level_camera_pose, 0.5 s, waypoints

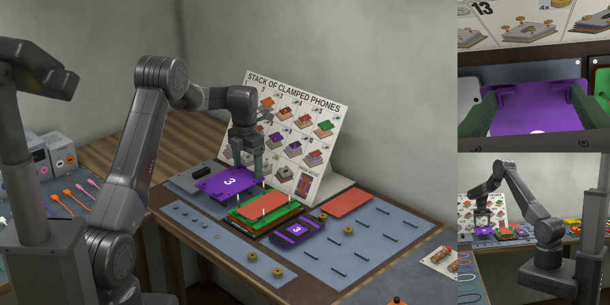R -9 973 1699, 0 100 0, 65 0 -76, 82. Camera 1038, -3 47 88, 100 7 0
R498743675500600500565500424082

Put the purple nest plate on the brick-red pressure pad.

R509733661500600500565500424072
